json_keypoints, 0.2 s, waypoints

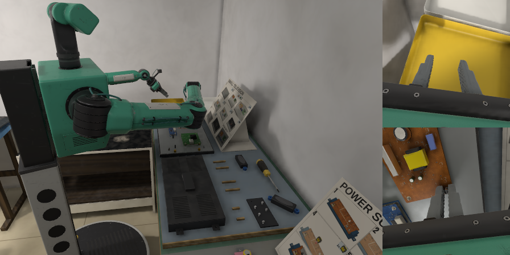R 648 126 58, 1 0 -100, 91 -41 1, 8. L 670 544 96, 68 -19 -71, -27 -96 0, 42. Base. Camera -14 -1014 684, 45 78 -45, 87 -49 3
{"right": {"points": [646.8, 125.9, 177.7, 634.9, 131.4, 57.6, 660.5, 120.0, 57.8]}, "left": {"points": [587.9, 566.4, 180.8, 661.3, 513.9, 95.8, 677.9, 573.6, 95.9]}, "base": [0.0, 0.0, 0.000]}

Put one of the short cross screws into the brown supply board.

{"right": {"points": [647.6, 127.3, 175.6, 638.9, 131.6, 55.6, 657.2, 123.5, 55.6]}, "left": {"points": [587.9, 566.5, 180.6, 661.3, 514.1, 95.7, 677.9, 573.8, 95.8]}, "base": [0.1, 0.1, 0.000]}
